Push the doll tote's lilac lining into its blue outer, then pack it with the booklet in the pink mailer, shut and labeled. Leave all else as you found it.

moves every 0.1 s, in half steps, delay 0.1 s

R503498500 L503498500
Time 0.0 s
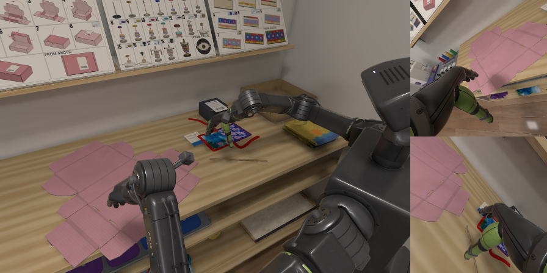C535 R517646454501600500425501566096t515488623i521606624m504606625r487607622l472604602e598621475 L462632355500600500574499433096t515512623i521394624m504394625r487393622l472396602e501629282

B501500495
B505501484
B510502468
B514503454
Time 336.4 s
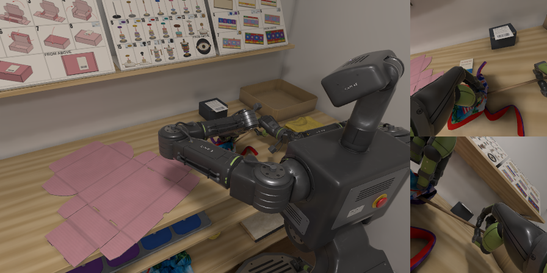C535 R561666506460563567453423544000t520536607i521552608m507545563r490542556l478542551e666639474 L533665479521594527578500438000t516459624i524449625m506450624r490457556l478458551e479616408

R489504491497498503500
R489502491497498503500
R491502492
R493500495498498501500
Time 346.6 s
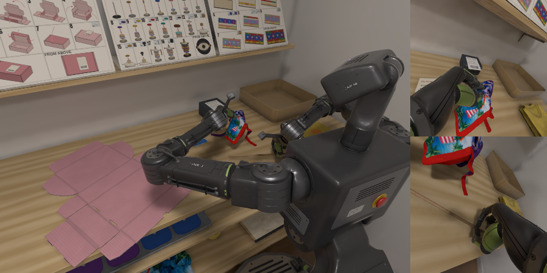C535 R577675466509600502504497600000t520536607i521552608m507545563r490542556l478541551e630610482 L535644496572550548555500416000t516459624i524449625m506450624r490457556l478458551e469626391

R435508494497502503500e432460484
R442510496497502503500e442476484
R455512496497502503500
R472514498498500504500
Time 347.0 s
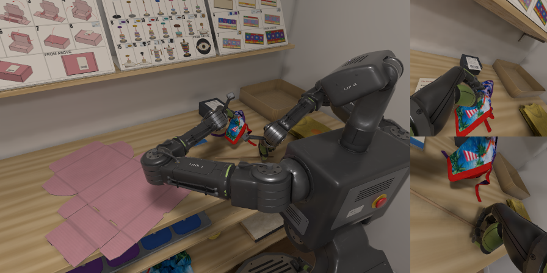C535 R565677465508600500506499600000t520536607i521552608m507545563r490542556l478541551e619604479 L535644496572550548555500416000t516459624i524449625m506450624r490457556l478458551e469626391

R489516499500500506500
R500516500
R503512497500500503500
R502506499
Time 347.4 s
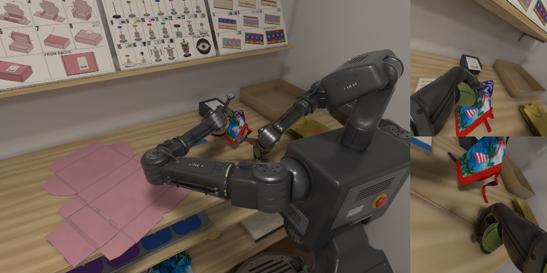C535 R561681464506600500507500600000t520536607i521552608m507545563r490542556l478541551e617608478 L535644496572550548555500416000t516459624i524449625m506450624r490457556l478458551e469626391

R502502499
R502500499501500502500
hold
hold
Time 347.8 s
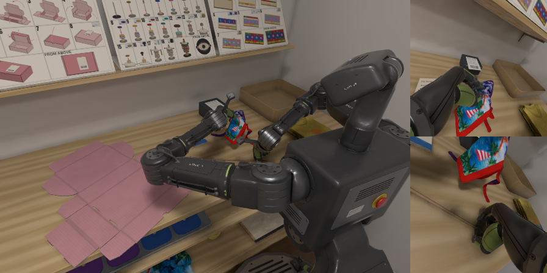C535 R561682464505600500507500600000t520536607i521552608m507545563r490542556l478541551e617608478 L535644496572550548555500416000t516459624i524449625m506450624r490457556l478458551e469626391

hold
hold
R506500500
hold
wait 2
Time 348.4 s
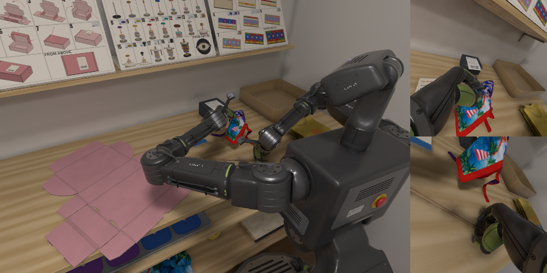C535 R561682464505600500507500600000t520536607i521552608m507545563r490542556l478541551e617608478 L535644496572550548555500416000t516459624i524449625m506450624r490457556l478458551e469626391

Rt500504499i499495497
Rt500500501i500499500
Rt500498500i500502500
Rt501495500i501504500
Rt500490500i500514500m500499503r500499502l500499501
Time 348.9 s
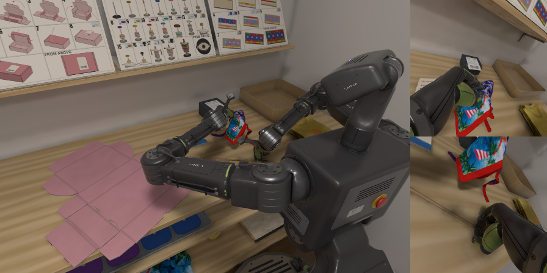C535 R561682464505600500507500600000t519535607i521553608m507545563r490542556l478541551e617608478 L535644496572550548555500416000t516459624i524449625m506450624r490457556l478458551e469626391

Rt498488500i498515500m500499506r500497503l501497503
Rt498495500i498513500m500500506r500498506l501498505
Ri496508500m500500506r500499504
Ri497503500m500500506r500500503l500500502
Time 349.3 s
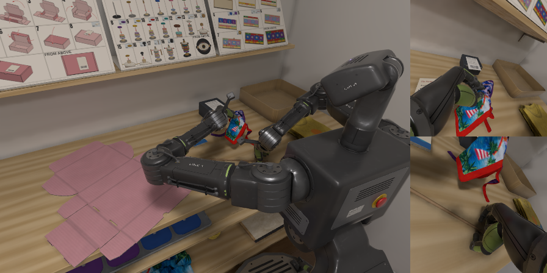C535 R561682464505600500507500600016t518525607i519569608m507544569r490540561l479539555e617608478 L535644496572550548555500416000t516459624i524449625m506450624r490457556l478458551e469626391

Rt499501499i498498499r500500504l500500504
Rt499504498i500493498m499500500r500501502l500500502
Rt500507497i501490497m500500497r500501498l500501499
Rt500508498i501492498r500500497l501501497
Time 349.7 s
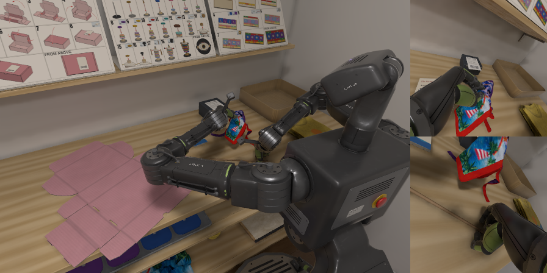C535 R561682464505600500507500600012t517528605i518566606m506544573r490540564l478539558e617608478 L535644496572550548555500416000t516459624i524449625m506450624r490457556l478458551e469626391

R502496499t500497502i499503502m500500502r500500502l500500502
R502492499t500494502m500500502r500500502l500500502
R502486499m500500502r500500502l500500502
R503478500m500500502r500500502l501500501
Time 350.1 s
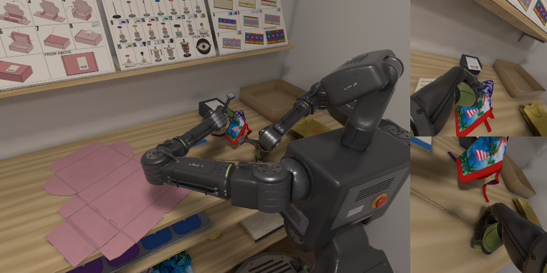C535 R561681464505600500507500600013t517527606i517567608m506543573r490541564l478539558e617607478 L535644496572550548555500416000t516459624i524449625m506450624r490457556l478458551e469626391

R503470500500498500500i500501500
R507464505500494500500m500500501
R515462511498486501500
R521460519500478503500e553462507
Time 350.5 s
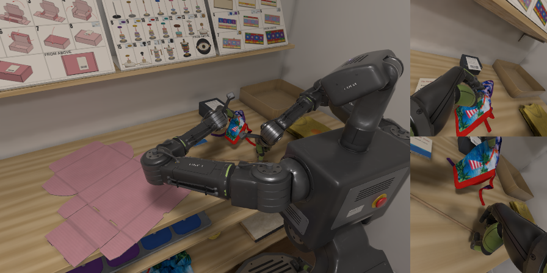C535 R562674466505600500501500600014t517526606i517568608m506543574r490540566l479539559e622603479 L535644496572550548555500416000t516459624i524449625m506450624r490457556l478458551e469626391

R525460526500470503500
R527458529500466503500
R530458532500464503500
R531458531500466503500
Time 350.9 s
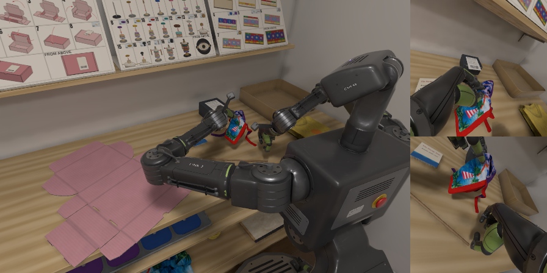C535 R568665472503600500477500597014t517526606i517568608m506543574r490540566l479539559e639596480 L535644496572550548555500416000t516459624i524449625m506450624r490457556l478458551e469626391

R529460531501466504500
R523468525500472503500
R517476517500480503500
R509484508501488502500
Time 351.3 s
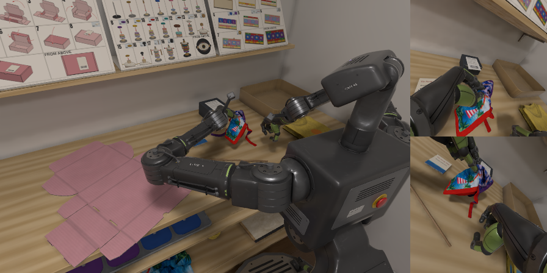C535 R572659478501600500459500591014t517526606i517568608m506543574r490540566l479539559e653594479 L535644496572550548555500416000t516459624i524449625m506450624r490457556l478458551e469626391

R504492502500496500500
hold
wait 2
Rt500498504i500504506m500500504
Rt500488514i500515515m499505522
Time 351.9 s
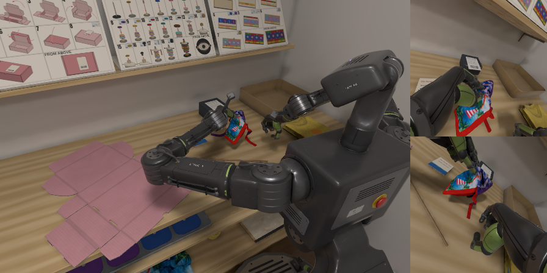C535 R573657479500600500455500590014t517526606i517568608m506543574r490540566l479539559e657594478 L535644496572550548555500416000t516459624i524449625m506450624r490457556l478458551e469626391

Rt500474517i502528516m498529543
Rt500469512i504528509m498552543
Rt499475503i506520501m500554525
Rt498487499i505509499m503533506
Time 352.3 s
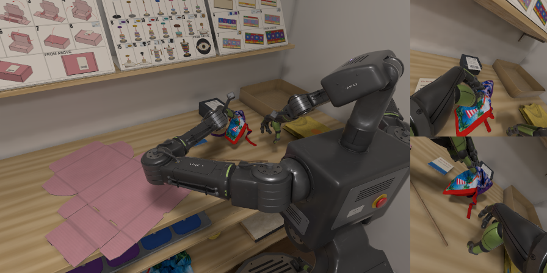C535 R573658479500600500456500590079t517497625i520600625m504582624r490540566l479539559e657594478 L535644496572550548555500416000t516459624i524449625m506450624r490457556l478458551e469626391

Rt498494499m502515500
Ri501501500m501506500
hold
R500498500t500506501i500495501m500494500
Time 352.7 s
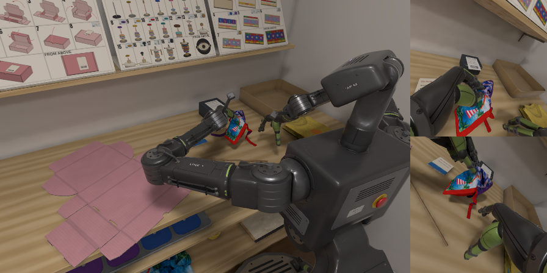C535 R573658479500600500456500590096t515488623i524606624m506606626r490540566l479539559e657594478 L535644496572550548555500416000t516459624i524449625m506450624r490457556l478458551e469626391

R501496504501494502500t500513501i500488501m500488500
R502494509503488503500t500515501i500488501m500489500
R503492519505480506500t500513500i500492499m500488500e532500491
R503488526506472508500t500513500i500492499m500488500e545504488
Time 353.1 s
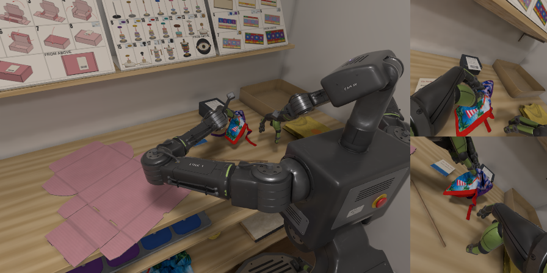C535 R573657480499600501450498586076t515502624i524592626m506594626r490540566l479539559e659594478 L535644496572550548555500416000t516459624i524449625m506450624r490457556l478458551e469626391

R504484530509468508500t500514500i500490500m500488500
R504486533508466509500t500512500i500489500m500488500
R504486533508466509500t500504500i500489500m500495500
R504486533509466511500t500502500i500496500m500494500
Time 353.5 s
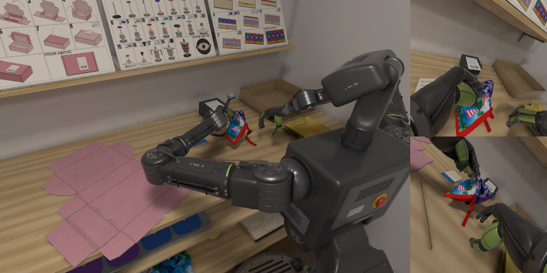C535 R573654489491599506428489569046t515517624i524579626m506578626r490540566l479539559e672597474 L535644496572550548555500416000t516459624i524449625m506450624r490457556l478458551e469626391

R504486533509466511500t500498500m500499500
R504486533508464509500t500509499i500496500m500494499r500500499
R501486533508464509500t500502500i500497500m500498500r500499500
R500486531509466511500t500510499i500494499m500494499r500500499l500500499e514498491
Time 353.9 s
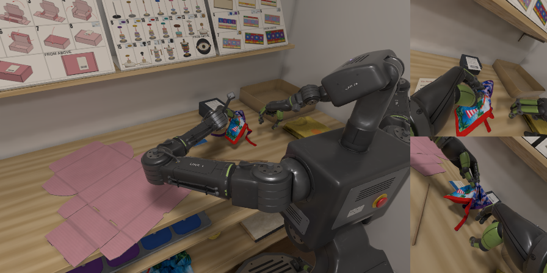C535 R573652496482598508414480546037t516522624i524575626m506573625r490540566l479539559e679599472 L535644496572550548555500416000t516459624i524449625m506450624r490457556l478458551e469626391

R496490527507466512500t499498500i500500499m500501500r500500501l500500501e509500495
R491492523504466515500i500501500l500500501e500518503
R485496523502466514500
R484498521502468514500
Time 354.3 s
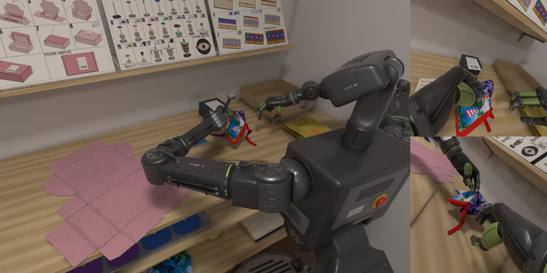C535 R571650502470595505407470523039t515520624i524574625m506574625r490540566l479539560e679602472 L535644496572550548555500416000t516459624i524449625m506450624r490457556l478458551e469626391

R483500517501466517500
R483500517501466517500
R481498518501466517500
R480498517501466517500
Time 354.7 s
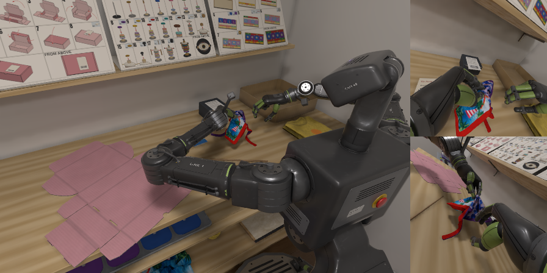C535 R567650506460591497408460502039t515520624i524575625m506574625r490540566l479539560e676612474 L536644496572550548555500416000t516459624i524449625m506450624r490457556l478458551e469626391

R483500517501466517500
R481500518500466516500
R481498518500468516500
R482498515502472514500
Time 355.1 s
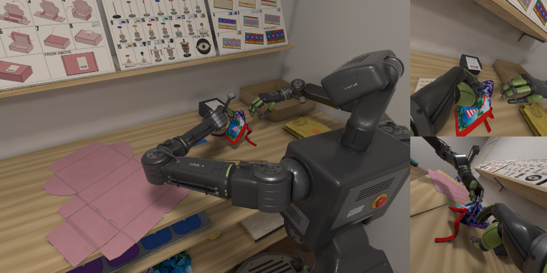C535 R563650510451586485417448479039t515520624i524575625m506574625r490540567l479539560e665622478 L535644496572550548555500416000t516459624i524449625m506450624r490457556l478458551e469626391

R486500512501478510500e442522509
R492500506500486506500e457520505
R497498503500494503500
R500498500501498502500
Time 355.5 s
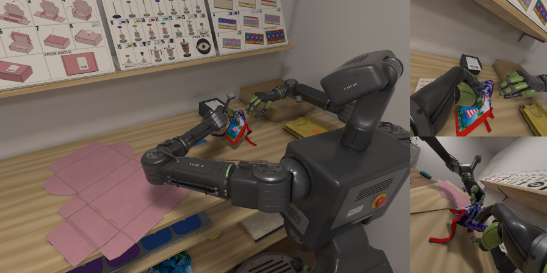C535 R560650512447582477425442468039t515520624i524575625m506574625r490540567l479539560e653628480 L535644496572550548555500416000t516459624i524449625m506450624r490457556l478458551e469626391

R500498497
hold
R503498497
R509496495498504501500
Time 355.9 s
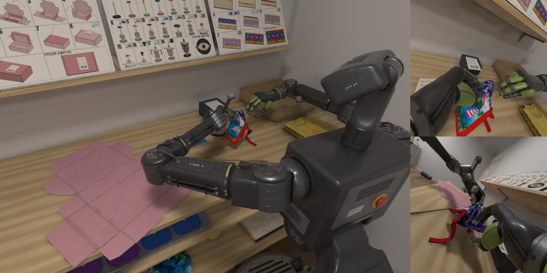C535 R560650512447582478425442467039t515520624i524575625m506574625r490540567l479539560e653628480 L535644496572550548555500416000t516459624i524449625m506450624r490457556l478458551e469626391

R518496493498510504500e532520489
R531494487498516510500e559528479 L502498499502502496500
R543492482497522513500e579528470 L502498499504504492500
R550490479497526515500 L499498498507506486500
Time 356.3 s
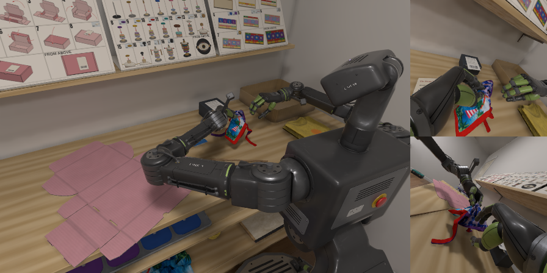C535 R564650510441579482425438475039t515520624i524575625m506574625r490540567l479539560e661631477 L535644496574548547554500416000t516459624i524449625m506450624r490457556l478458551e469626390

R549492477496526517500 L497498497510508481500
R539494481496520514500e563524460 L496500498512510477500
R528494487498514510500e540522469 L497500500513512476500
R515496493498508504500 L497502500515512474500
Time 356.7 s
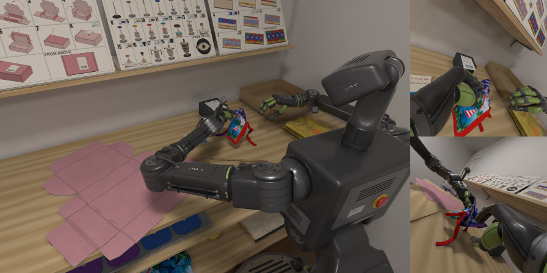C535 R574648506431572491429430490039t515520624i524575625m506574625r490540567l479539560e678636469 L536643496583533545548499412000t516459624i524449625m506450624r490457556l478458551e469630388

R506498495498504501500 L497502500514514473500
L497500500512512474500
L497498500512510477500
L500500497510508484500
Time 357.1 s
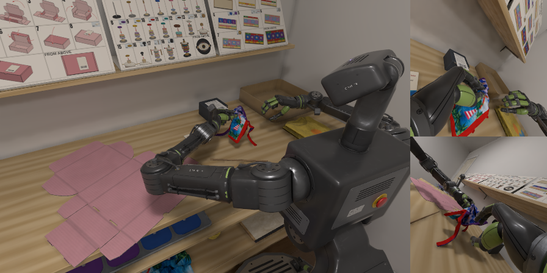C535 R575648506430571493430429493039t515520624i524575625m506574625r490540567l479539560e682637466 L535643496591512539540499408000t515459624i524449625m506450624r490457556l478458551e469632387

L500498497507506489500
hold
hold
L499496498502500499500
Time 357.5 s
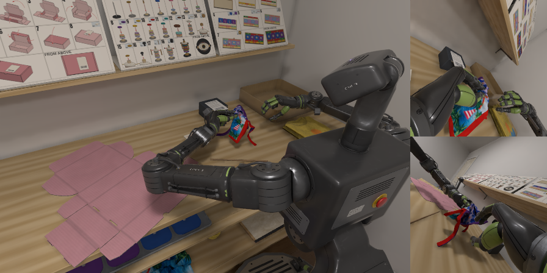C535 R575648506430571492430429493039t515520624i524575625m506574625r490540567l479539560e682637466 L535643496593504536536500407000t515459624i524449625m506450624r490457556l478458551e470632388

hold
hold
hold
hold
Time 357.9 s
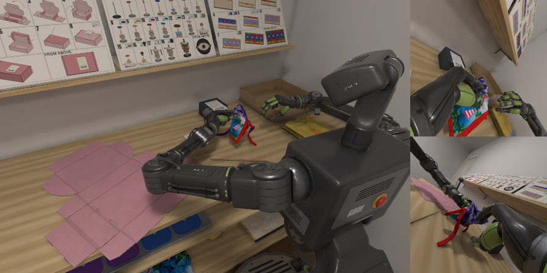C535 R575648506430571492430429493039t515520624i524575625m506574625r490540567l479539560e682637466 L535643496593503536536500407000t515459624i524449625m506450624r490457556l478458551e470632388

hold
R497496497
hold
hold
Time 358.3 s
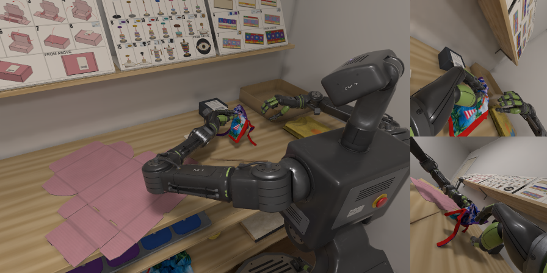C535 R575648506430571492430429492039t515520624i524575625m506574625r490540567l479539560e681637466 L535643496593503536536500407000t515459624i524449625m506450624r490457556l478458551e470632388

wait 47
R494500500500500503500
R488502502500500506500
R479504502501500507500
R470506504501500510500e469534503
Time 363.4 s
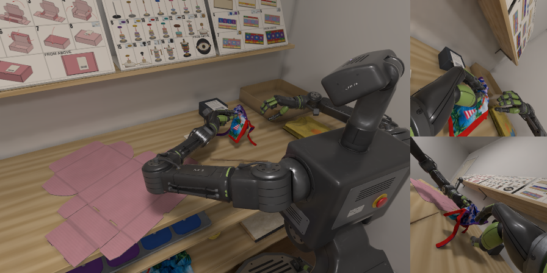C535 R573648506428569492431428493039t515520624i524575625m506574625r490540567l479539560e680639467 L535643496593503536536500407000t515459624i524449625m506450624r490457556l478458551e470632388

R467508507499500511500e463540502
R465508506499500514500e459542501
R465508506499500514500e456544498
R464510507497500513500
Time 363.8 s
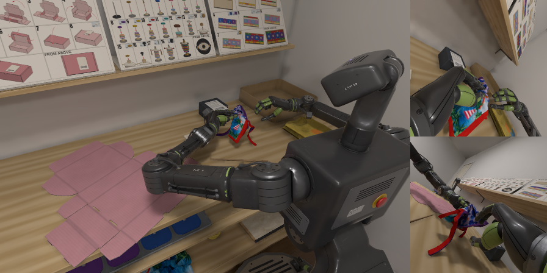C535 R566650508423563492438422493039t515520624i524575625m506574625r490540567l479539560e673647467 L535643496593504536536500407000t515459624i524449625m506450624r490457556l478458551e470632388

R467508507499500511500
R468506506500500513500
R477504504
R486502502500502506500
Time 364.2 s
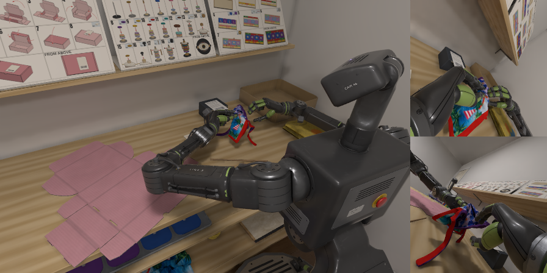C535 R558652510417555491445417494039t515520624i524575625m506574625r490540567l479539560e664653467 L535643496593503536536500407000t515459624i524449625m506450624r490457556l478458551e470632388

R493500501
hold
L502498499
hold
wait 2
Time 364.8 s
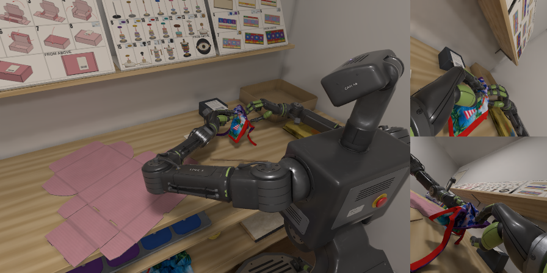C535 R556652510416553491447415494039t515520624i524575625m506574625r490540567l479539560e661655467 L535643496593503536536500407000t515459624i524449625m506450624r490457556l478458551e470632388

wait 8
R496496498t500504500i500495500m500495500
R490494501
R484494503500500497500t500504500i500495500m500495500
R480494501t500504500i500497500m500497500
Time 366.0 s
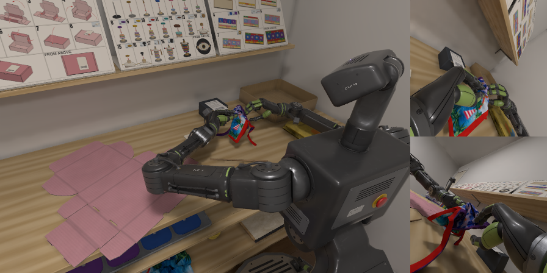C535 R554652511416554491447416494031t515524624i524570625m506569625r490540567l479539560e660654468 L535643496593503536536500407000t515459624i524449625m506450624r490457556l478458551e470632388

R480494498t501507499i500496499m500496499r500500499l500500499
R483496496t500502500i500499500m500499500
R482496494t501507499i500495499m500496499r500500499
R482496494t500498501i500501501m500501501
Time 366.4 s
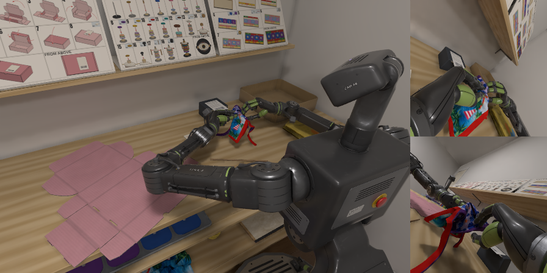C535 R550651510416554491446416494022t515529624i524566625m506566625r490540566l479539559e656654469 L535643496593503536536500407000t515459624i524449625m506450624r490457556l478458551e470632388

R482498494r500500501l500500501
R482498494
R486498493
R492496496
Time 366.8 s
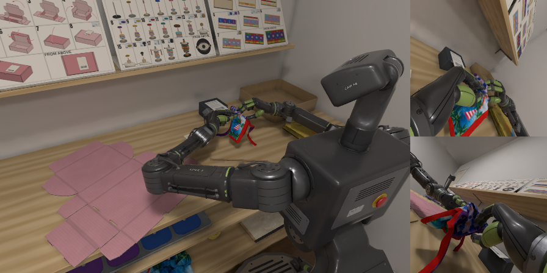C535 R546651509416554491446416494026t515527624i524567626m506567626r490540566l479539560e654654469 L535643496593503536536500407000t515459624i524449625m506450624r490457556l478458551e470632388

R496496498
hold
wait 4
R503498497
hold
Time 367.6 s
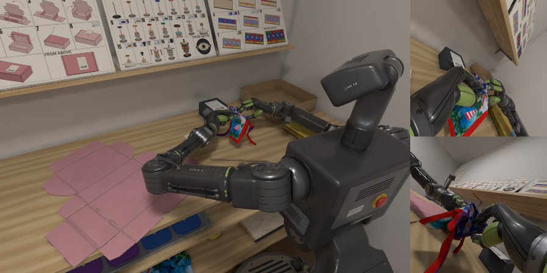C535 R545651509416554491446416494026t515527625i524568626m506567626r490540567l479539560e653654469 L535643496593503536536500407000t515459624i524449625m506450624r490457556l478458551e470632388

R502498499
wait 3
Rt500506500i500493500m500495500
hold
Ri500493500m500494500
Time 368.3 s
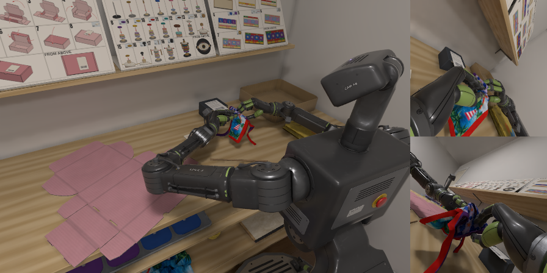C535 R545651509416554491446416494020t515529625i524564626m506565626r490540567l479539560e654655469 L535643496593503536536500407000t515459624i524449625m506450624r490457556l478458551e470632388

Rt500505500i500493500m500494500
Rt500505500i500493500m500494500
Rt500505500i500492499m500494500
Rt500505500i500492499m500494500
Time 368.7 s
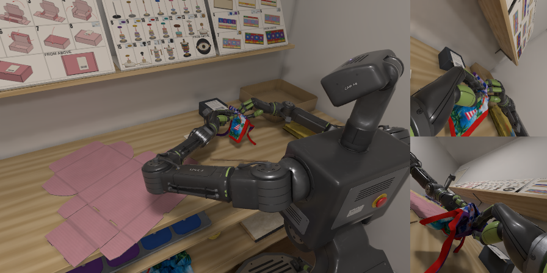C535 R545651509416554491446416494006t515536625i524555626m506557626r490540567l479539560e654655469 L535643496593503536536500407000t515459624i524449625m506450624r490457556l478458551e470632388

Rt500505500i500493499m500494500
Rt500505500m500494500
Rt500507499m500494499
Rt500508499
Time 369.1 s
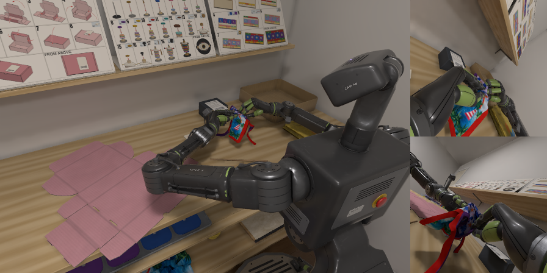C535 R545651509416554491446416494000t515538626i525550626m506552627r490540567l479539560e654655469 L535643496593503536536500407000t515459624i524449625m506450624r490457556l478458551e470632388

Rt501514495i498494498m499493496r500500499l500500499
Rt503530486i495486494m498485491r500500497l500500497
Rt506544474i492479489m497477485l501500497
Rt507546472i491479489m497476484r500500497
Ri491481489r500500497l501501498
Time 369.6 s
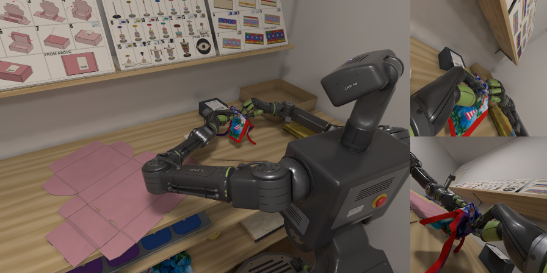C535 R545651509416554491446416494000t515540625i526547625m507551626r490540564l479539557e654655469 L535643496593503536536500407000t515459624i524449625m506450624r490457556l478458551e470632388

Ri492480489r500500497l501500498
Ri492479489r500500497l500500498
Rr500500497l500500498
Rl500500498
